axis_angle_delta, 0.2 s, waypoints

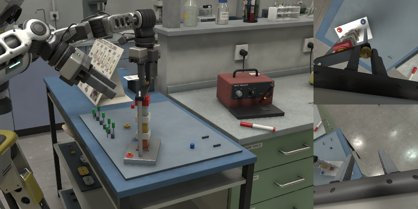R 459 -243 343, 77 14 -62, 18 -98 0, 55. L 505 123 256, 0 0 -100, 56 83 0, 24. Base. Camera 627 -1059 607, -6 94 -34, 100 7 0

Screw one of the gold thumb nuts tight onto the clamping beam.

right position: 0.0 0.0 0.0
left position: 0.0 0.0 0.2; gripper: 3.4
base: 0.0 0.0 0.0
